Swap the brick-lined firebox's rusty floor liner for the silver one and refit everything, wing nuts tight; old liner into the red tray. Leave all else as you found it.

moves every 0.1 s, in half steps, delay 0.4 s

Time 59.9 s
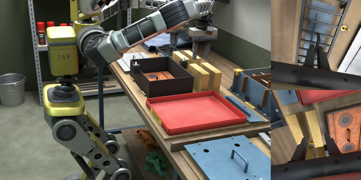C525 R577607565500600500405500470044e538549505 L561625661500600499405500470025e491566679

R472500509 L498462500
R451498514 L480460493
R433498519 L457470486
R423498521 L431484477
R421500521500500500496 L413494470500502500500
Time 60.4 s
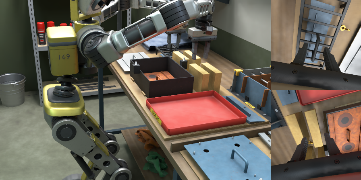C525 R576607565500600500405500470044e538549504 L561624661500600499405499470041e491566678

R423500521 L403500468
R423500523 L401500468e434494533
R421504523 L401500470e437494527
R425510521e485478513 L401500468
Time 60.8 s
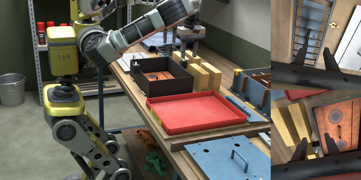C525 R563607569500600500405500470044e536545503 L553617658500600500405500470041e485562682

R437528515 L401502468500502502500
R455544512 L405506470
R476546507 L427514475
R490536504 L453520484
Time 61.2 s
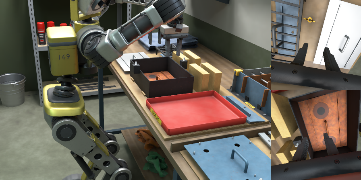C525 R547607573500600500405500470040e533542504 L532617651500600500404500471041e471561690

R498520500 L478516491
L492506498
hold
L500500500
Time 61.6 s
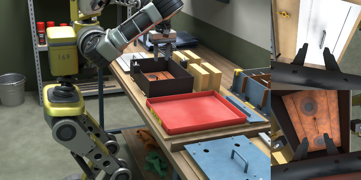C525 R536615576500600500405500470040e533541507 L512619644500600500404500472041e459564694

R500504502 L500504500
R500524500 L496518500
R502550500 L494536498498498500500
R502576500 L494556498e502518504
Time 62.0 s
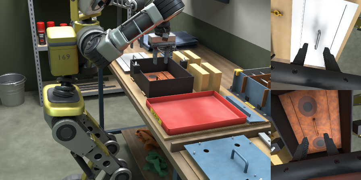C525 R536617576500600500405500470040e533541507 L510621644500600500404500472041e459564694

R500590500 L496566500500498500500e504516504
R500574498 L498554500
R500546498 L498534498
R500520500 L498516498
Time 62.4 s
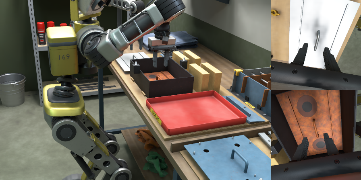C525 R536622576500600500405500470040e535543508 L509624643500600499404499471041e459566695

hold
hold
R500500500500500500460 L500500500500500500460
hold
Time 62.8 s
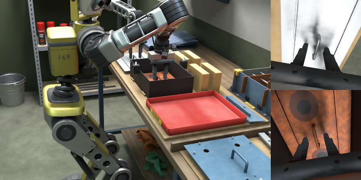C525 R537637576500600500405500470040e539548513 L509635643500600499404499471041e460569695

hold
hold
hold
hold
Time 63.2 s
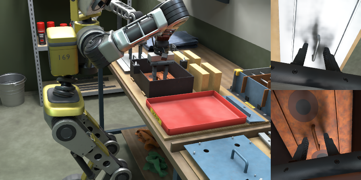C525 R537638576500600500405500470019e539548513 L509636643500600499404499471023e460569695

R500478500
R500452500
R502414502
R500386502 L500496500
R500378500 L500478502
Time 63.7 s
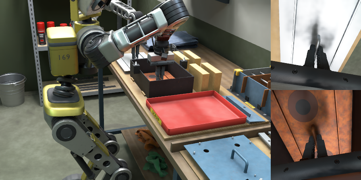C525 R536638576500600499405499470008e539548513 L509636643500600499404499470008e460569695

R504388492502498498500 L500454502
R514412465502488498500 L502420500
R525438437500474500500 L502390496500500498500
R534466415500456500500 L505384486e497454488
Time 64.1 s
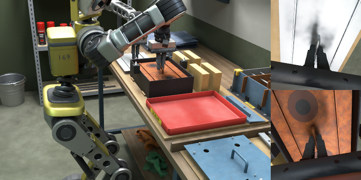C525 R536621576500600499405500470008e535543509 L509636643499600499404499470008e460569695

R538484408500442500500 L511396474e513448481
R536494406500434500500 L520424447e541446468
R536494410500430500500 L529450423e564444455
R536494412500428498500 L536474410e576450445
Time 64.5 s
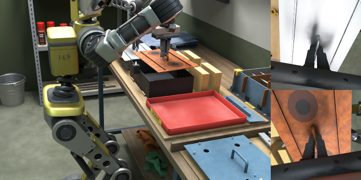C525 R540605567500600500410500457008e531541498 L509619643500600499404499470008e458566695

R536494414500428498500 L538486406e579458439
R534492415498428500500 L536492404e579466433
R534492413498428500500 L538492406e573470429
R536492410500430498500 L538492406e567474425
